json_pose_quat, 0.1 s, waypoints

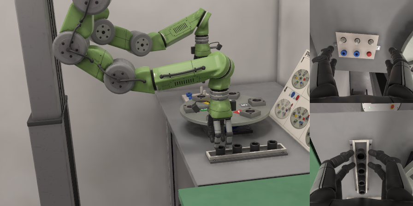R 445 -230 60, 0 0 -100, -1 100 0, 33, tips 18 -25 146, 18 24 146, -18 24 146, -18 -24 146. L 518 341 129, 0 0 -100, 6 -100 0, 126, tips 18 74 147, 18 -74 147, -18 -74 147, -18 74 147. Base. Camera 111 -1532 645, 9 94 -31, 99 -12 -6
{"right": {"position": [0.445, -0.230, 0.060], "rotation": [0.002, 0.005, -1.000, 0.000], "gripper": 0.033, "thumb": [0.018, -0.025, 0.146], "index": [0.018, 0.024, 0.146], "middle": [-0.018, 0.024, 0.146], "ring": [-0.018, -0.024, 0.146]}, "left": {"position": [0.518, 0.341, 0.129], "rotation": [0.000, -1.000, -0.029, 0.000], "gripper": 0.126, "thumb": [0.018, 0.074, 0.147], "index": [0.018, -0.074, 0.147], "middle": [-0.018, -0.074, 0.147], "ring": [-0.018, 0.074, 0.147]}, "base": [0.000, 0.000, 0.000]}

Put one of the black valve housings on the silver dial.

{"right": {"position": [0.447, -0.232, 0.041], "rotation": [0.000, 0.000, -1.000, 0.000], "gripper": 0.023, "thumb": [0.018, -0.019, 0.146], "index": [0.018, 0.019, 0.146], "middle": [-0.018, 0.019, 0.146], "ring": [-0.018, -0.019, 0.146]}, "base": [0.001, 0.000, 0.000]}
